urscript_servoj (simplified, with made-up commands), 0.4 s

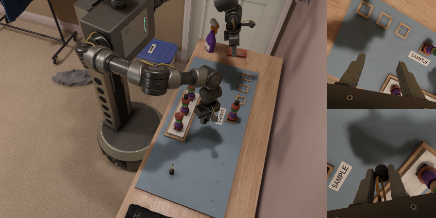R joints 104 10 -116 74 -71 20 6, 612 -141 133, 1 0 -100, -54 -84 0, 23. L joints 129 18 -121 95 -72 23 6, 581 204 298, 19 9 -98, 42 -91 0, 55. Torso joints 748. Camera 825 -878 1236, -31 51 -81, 86 52 0
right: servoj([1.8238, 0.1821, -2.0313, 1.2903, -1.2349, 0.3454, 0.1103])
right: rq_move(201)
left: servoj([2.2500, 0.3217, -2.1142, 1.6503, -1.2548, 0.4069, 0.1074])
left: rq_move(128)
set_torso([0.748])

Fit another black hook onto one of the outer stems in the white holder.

right: servoj([1.9419, 0.1074, -1.9661, 1.5354, -1.2280, 0.3776, -0.0832])
right: rq_move(224)
left: servoj([2.2507, 0.3218, -2.1136, 1.6516, -1.2549, 0.4064, 0.1084])
